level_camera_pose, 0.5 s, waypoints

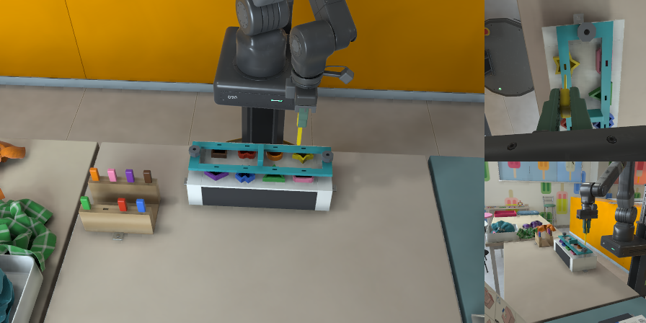R 140 920 971, 0 100 0, -6 0 -100, 11. Base. Camera 1125, 0 74 67, 100 0 0
R535730493500600500494500400011 B500500500

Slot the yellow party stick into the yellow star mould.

R537731492504600499493500400008
